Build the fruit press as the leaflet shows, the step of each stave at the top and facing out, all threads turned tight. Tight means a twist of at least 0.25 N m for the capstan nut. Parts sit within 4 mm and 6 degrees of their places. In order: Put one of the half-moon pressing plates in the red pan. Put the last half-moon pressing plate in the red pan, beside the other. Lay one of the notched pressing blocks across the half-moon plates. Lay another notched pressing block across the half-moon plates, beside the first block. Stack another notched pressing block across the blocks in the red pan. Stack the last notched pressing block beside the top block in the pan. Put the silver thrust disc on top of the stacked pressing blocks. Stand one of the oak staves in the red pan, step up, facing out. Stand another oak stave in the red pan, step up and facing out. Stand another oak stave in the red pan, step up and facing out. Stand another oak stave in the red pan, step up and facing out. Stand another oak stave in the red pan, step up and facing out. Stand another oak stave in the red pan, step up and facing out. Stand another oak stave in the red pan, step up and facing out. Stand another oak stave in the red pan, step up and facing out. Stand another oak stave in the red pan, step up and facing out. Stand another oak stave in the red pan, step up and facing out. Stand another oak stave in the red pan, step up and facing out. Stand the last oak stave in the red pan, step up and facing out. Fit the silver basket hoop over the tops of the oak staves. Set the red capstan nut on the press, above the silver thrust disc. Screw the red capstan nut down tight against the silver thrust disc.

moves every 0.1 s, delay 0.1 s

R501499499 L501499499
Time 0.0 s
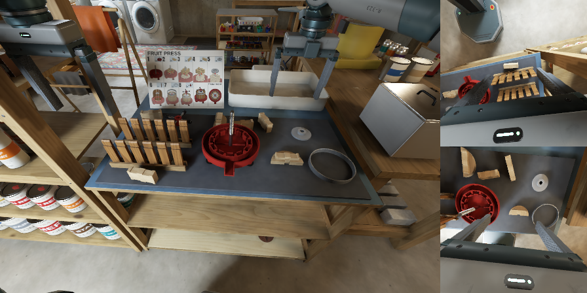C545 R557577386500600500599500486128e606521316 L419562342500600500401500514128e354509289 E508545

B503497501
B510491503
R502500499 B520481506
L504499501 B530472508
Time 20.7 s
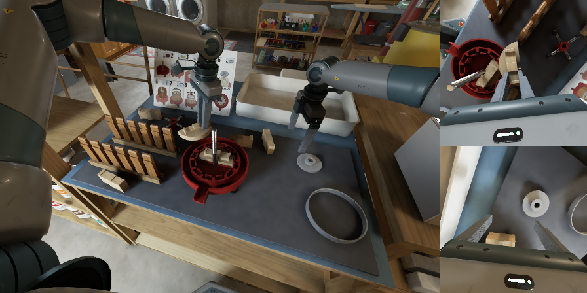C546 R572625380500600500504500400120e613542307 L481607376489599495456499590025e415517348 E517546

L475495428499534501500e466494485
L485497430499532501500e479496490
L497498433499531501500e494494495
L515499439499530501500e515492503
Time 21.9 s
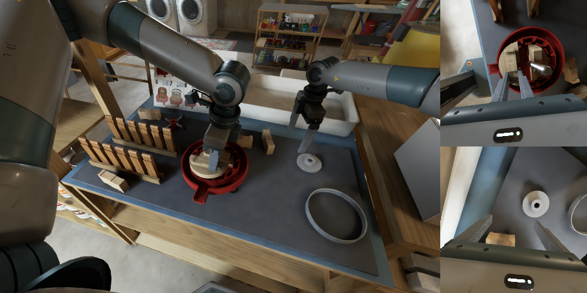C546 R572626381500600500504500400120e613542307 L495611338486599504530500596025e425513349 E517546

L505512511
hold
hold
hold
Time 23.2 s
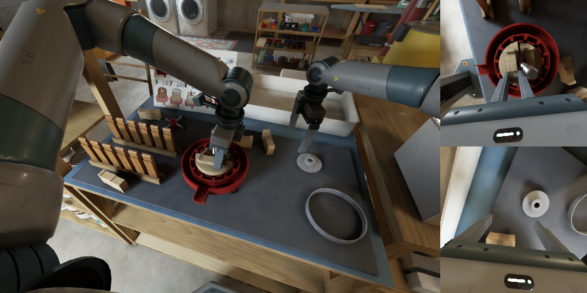C546 R572626380500600500504500400120e613542307 L497616344487599505530499596025e428518351 E517546

L500506500
L500507499
L500507498
L500507498
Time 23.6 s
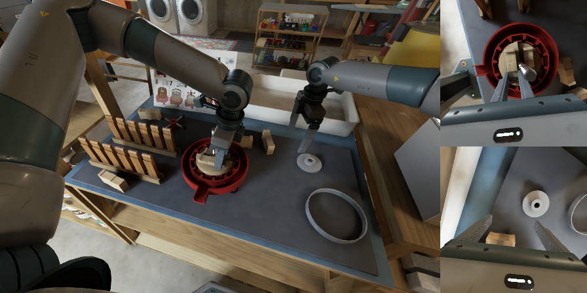C546 R572626380500600500504500400120e613542307 L498618345487599505530499596025e428519351 E517546

L500506498
L500507499
L500507499e505502501
L500507500e505503501
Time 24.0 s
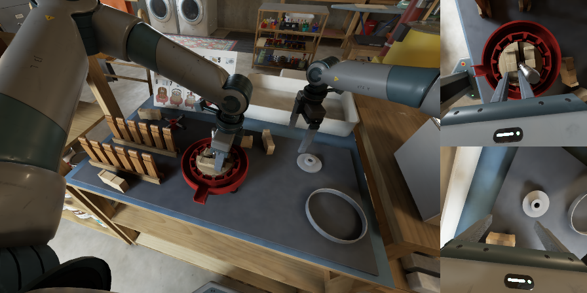C546 R572626380500600500504500400120e613542307 L498620344487599505530499596025e429521352 E517546

L500506499
L499504499
L499502499
hold
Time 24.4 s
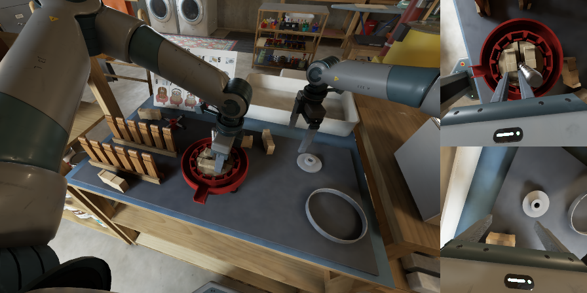C546 R572625380500600500504500400120e613542307 L498623344487599505530499596025e430521352 E517546

hold
L500500499500500500510
L500500499500500500507
L500500499
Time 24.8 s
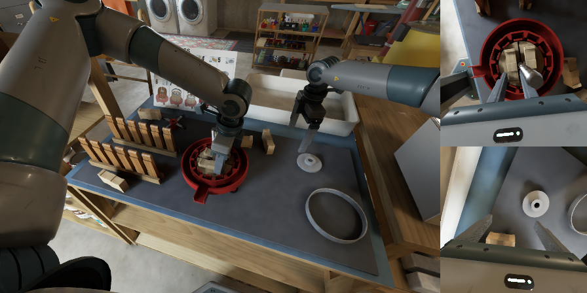C546 R572625380500600500504500400120e613542307 L498623345487599505529499596035e430521352 E517546

hold
L500494499
L500484499
L501475495
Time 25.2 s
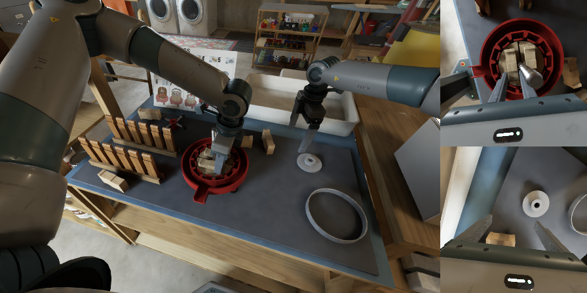C546 R572625380500600500504500400120e613542307 L498622344487599505530499596032e430521352 E517546

L503469489
L502467482500501499500
L498465477500502499500
R492498501 L487465477
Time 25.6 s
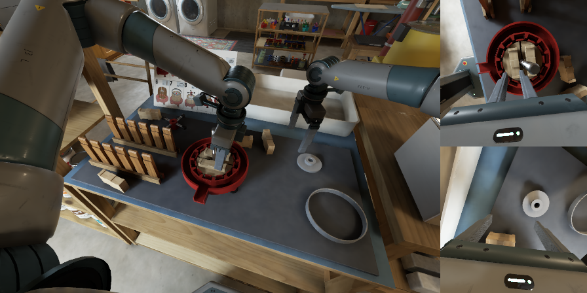C546 R572625380500600500504500400120e613542307 L498612341488599505530499595032e428515350 E517546

R478497506 L474466480499502498500e467481486
R462496511 L459469487499502498500
R450496515 L445472494498503498500
R445497516 L435476500498503498500
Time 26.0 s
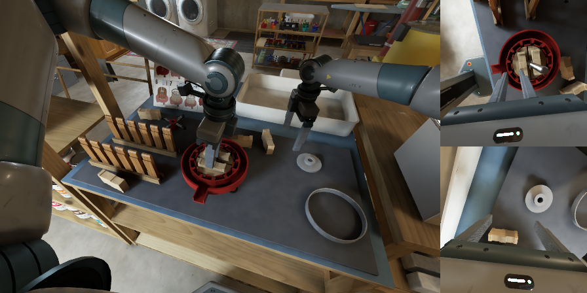C546 R565625383500600500503500400120e609542309 L490603336490599505532498595032e420510347 E517546

R446500515 L430480504498503498500e415509469
R457502511 L428484506499503498500e414515464
R473502506 L428488506499503498500e417521460
L428491506499503498500e419527456
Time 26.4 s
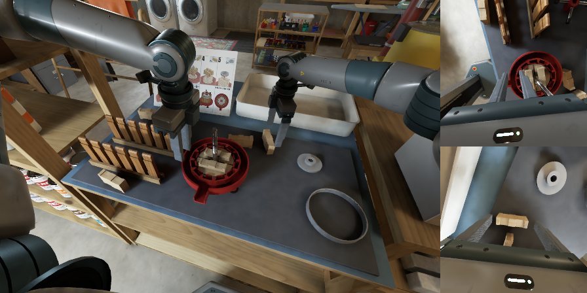C546 R549625388500600500503500400120e595544316 L467597338493600504536499593032e388513334 E517546

L428494506499503498500e423533452
L427498505499503499514e427538449
L426502503499503499500e434544447
L426508501499503499500e441547445
